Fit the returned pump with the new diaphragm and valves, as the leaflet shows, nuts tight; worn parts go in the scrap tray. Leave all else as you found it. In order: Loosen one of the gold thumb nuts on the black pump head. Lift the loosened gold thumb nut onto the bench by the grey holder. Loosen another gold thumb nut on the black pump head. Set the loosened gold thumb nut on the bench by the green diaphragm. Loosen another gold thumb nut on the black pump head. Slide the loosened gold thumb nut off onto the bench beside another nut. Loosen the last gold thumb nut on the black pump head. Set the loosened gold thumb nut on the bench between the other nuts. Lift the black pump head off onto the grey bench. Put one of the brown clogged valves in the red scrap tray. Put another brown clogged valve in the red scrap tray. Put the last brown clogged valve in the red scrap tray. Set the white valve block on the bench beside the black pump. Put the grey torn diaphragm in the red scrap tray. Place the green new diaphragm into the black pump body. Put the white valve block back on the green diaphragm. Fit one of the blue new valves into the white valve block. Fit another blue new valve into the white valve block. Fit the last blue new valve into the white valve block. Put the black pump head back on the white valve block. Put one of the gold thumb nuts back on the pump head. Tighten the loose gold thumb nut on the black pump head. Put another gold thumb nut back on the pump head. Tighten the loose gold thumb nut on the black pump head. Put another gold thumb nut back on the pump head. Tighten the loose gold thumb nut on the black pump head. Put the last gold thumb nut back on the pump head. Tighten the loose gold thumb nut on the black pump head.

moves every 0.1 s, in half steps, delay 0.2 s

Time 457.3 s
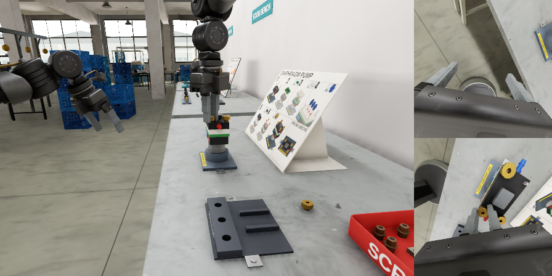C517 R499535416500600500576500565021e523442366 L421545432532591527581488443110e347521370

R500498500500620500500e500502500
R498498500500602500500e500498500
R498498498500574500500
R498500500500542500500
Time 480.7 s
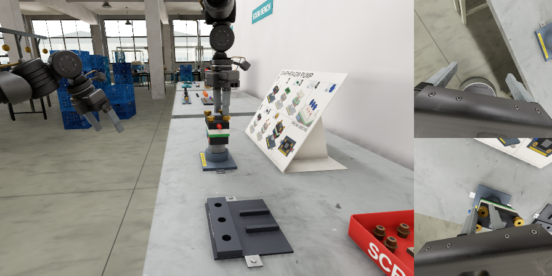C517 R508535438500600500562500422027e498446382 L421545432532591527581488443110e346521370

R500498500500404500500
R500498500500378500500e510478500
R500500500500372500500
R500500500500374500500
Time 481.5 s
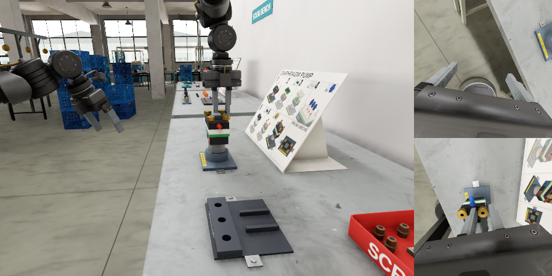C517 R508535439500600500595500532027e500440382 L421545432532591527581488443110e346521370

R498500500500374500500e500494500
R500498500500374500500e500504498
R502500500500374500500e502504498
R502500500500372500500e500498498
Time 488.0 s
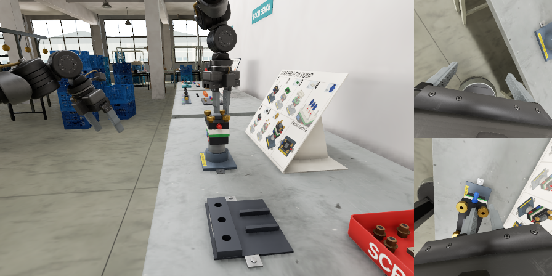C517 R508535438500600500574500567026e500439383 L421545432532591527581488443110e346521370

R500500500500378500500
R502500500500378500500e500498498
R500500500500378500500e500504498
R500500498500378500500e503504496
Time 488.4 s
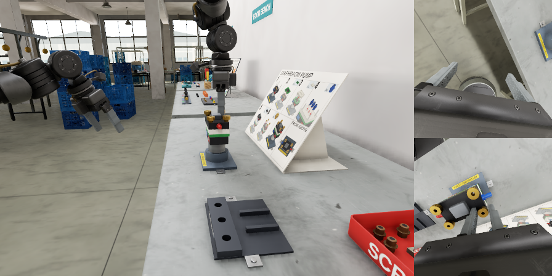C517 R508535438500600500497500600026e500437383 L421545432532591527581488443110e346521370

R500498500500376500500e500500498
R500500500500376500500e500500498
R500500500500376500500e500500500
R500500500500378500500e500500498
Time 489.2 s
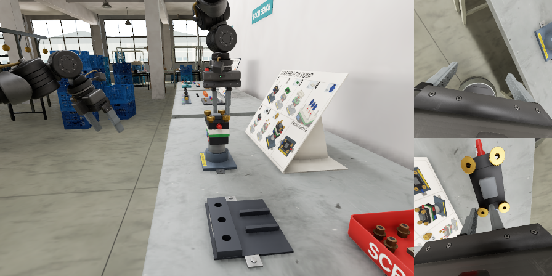C517 R508535438500600500402500483026e501438383 L421545432532591527581488443110e347521370

R500500500500508500500
R500500500500550500500
R500500500500596500500
R500500500500620500500
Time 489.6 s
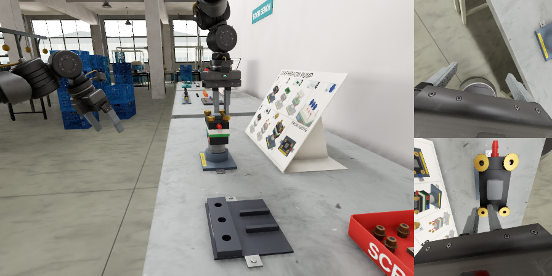C517 R508535438500600500404500470021e500438383 L421545432532591527581488443110e346521370

R500500500500626500500
R500500500500626500500
R498500500500626500500
R498500500500626500500
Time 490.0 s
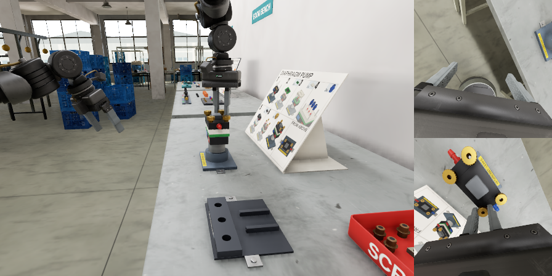C517 R508535438500600500410500544021e500442382 L421545432532591527581488443110e346521370

R498500500500626500500e500506498
R498500500500626500500
R498500500500624500500e504498499
R498500500500626500500
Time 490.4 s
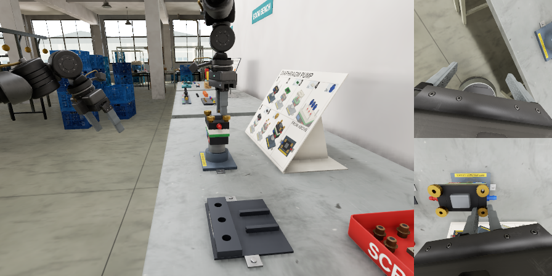C517 R508535438500600500478500598021e498445382 L421545432532591527581488443110e346521370

R498500500500626500500e502496500
R498500500500626500500
R500500500500626500500e500496500
R500500502500628500500
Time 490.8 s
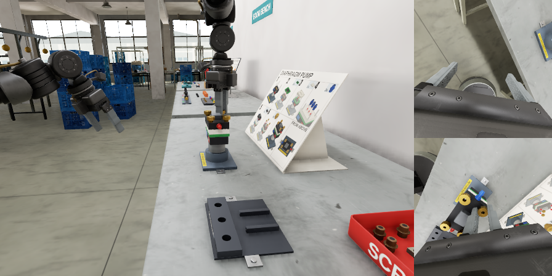C517 R508535438500600500562500578021e499445382 L421545432532591527581488443110e347521370

R500500500500626500500e502498500
R500500500500626500500
R500500498500624500500e504498499
R498500498500604500500
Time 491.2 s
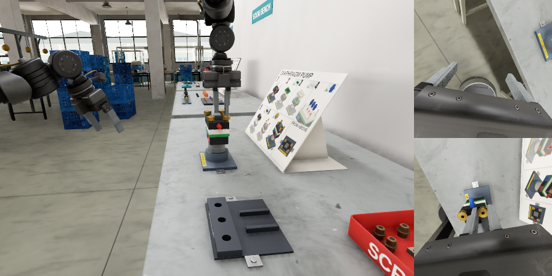C517 R508535439500600500600500503020e498445383 L421545432532591527581488443110e346521370

R498500500500574500500
R498500500500544500500
hold
hold
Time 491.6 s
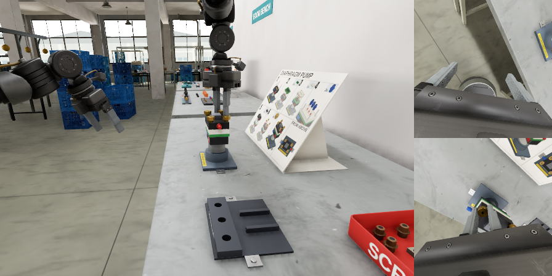C517 R508535438500600500578500437021e498446383 L421545432532591527581488443110e346521370

hold
R500500500500500500510
R500500500500500500507
hold
hold
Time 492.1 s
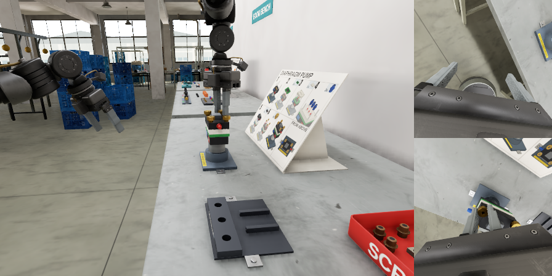C517 R508535438500600500573500431021e498446382 L421545432532591527581488443110e347521370

hold
hold
R500476498e522476494
R503452493500498500532e544458484
R516442470500488500500e578444464
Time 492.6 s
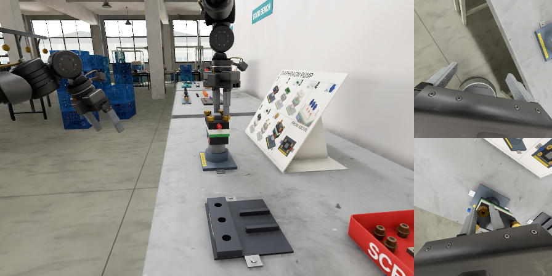C517 R508535438500600500573500431028e498446383 L421545432532591527581488443110e346521370

R526448446500476502500e595442447
R539448422500466502500e604430432
R544446408500460502500e598422421
R543446402500458502500
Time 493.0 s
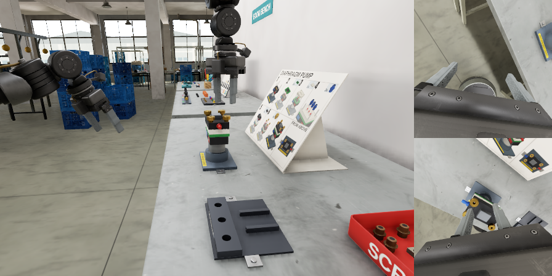C517 R512524431500600500580500440050e512436376 L420545432532591527581488443110e347521370

R540448408500460500500
R535456423500466500500
R527466444498474502500
R516482470498486502500
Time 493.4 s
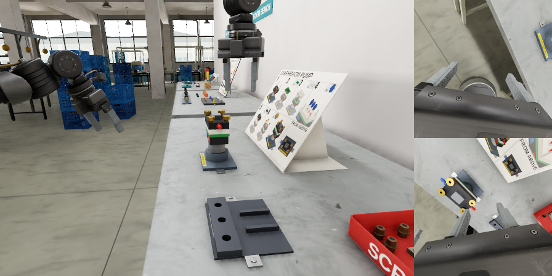C517 R520513413501600501593500464060e530423359 L421545432532591527581488443110e347521370

R506494491
hold
hold
hold
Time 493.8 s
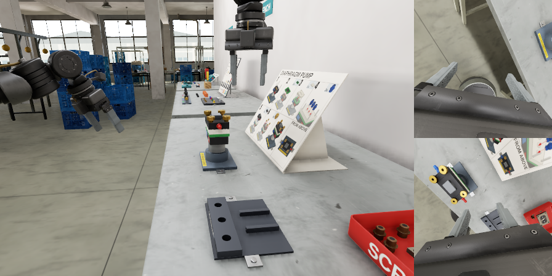C517 R523510407500600500596500473060e536419352 L421545432532591527581488443110e347521370

hold
hold
hold
hold
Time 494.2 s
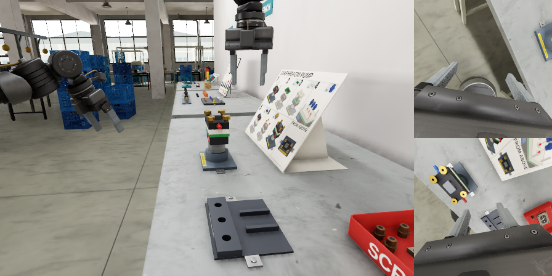C517 R523510407500600500596500473060e536419352 L421545432532591527581488443110e347521370

hold
hold
hold
hold
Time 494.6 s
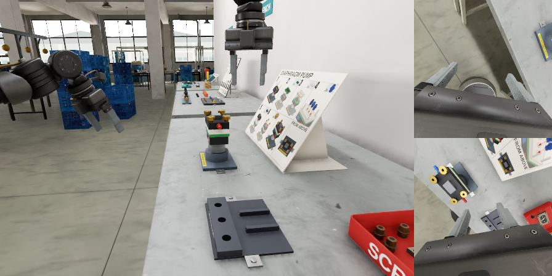C517 R523510407500600500596500473060e536419352 L421545432532591527581488443110e347521370

hold
hold
hold
hold
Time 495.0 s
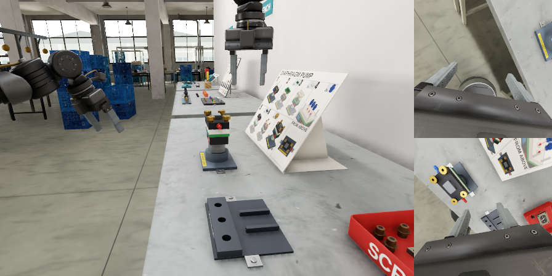C517 R523510407500600500596500473060e535419352 L421545432532591527581488443110e347521370

done
